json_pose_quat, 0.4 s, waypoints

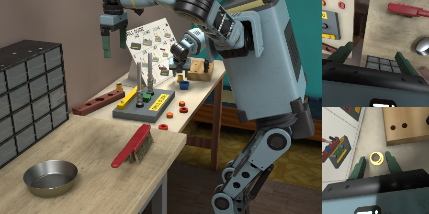R 441 -384 43, 15 -57 -81, -97 -24 -1, 51. L 408 438 405, 0 0 -100, 0 100 0, 110. Base. Camera -208 1658 786, 32 -86 -40, -94 -35 0
{"right": {"position": [0.441, -0.384, 0.043], "rotation": [0.188, 0.749, -0.586, 0.246], "gripper": 0.051}, "left": {"position": [0.408, 0.438, 0.405], "rotation": [0.000, -0.001, 1.000, 0.000], "gripper": 0.110}, "base": [0.000, 0.000, 0.000]}

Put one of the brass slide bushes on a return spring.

{"right": {"position": [0.441, -0.390, 0.029], "rotation": [0.186, 0.753, -0.580, 0.249]}, "left": {"position": [0.408, 0.438, 0.404]}}
